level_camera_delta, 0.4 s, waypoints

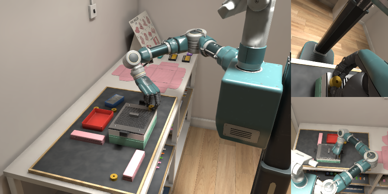R 37 631 1084, 1 100 0, 74 -1 -67, 19, tips 15 28 124, 24 62 125, 6 62 125, -10 43 56, -22 42 51. Base. Camera 743, 1 48 88, 100 -2 0

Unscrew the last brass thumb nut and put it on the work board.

R501497500501586501506t499496500i500503500m500503500r500500500l500500500 B500500500
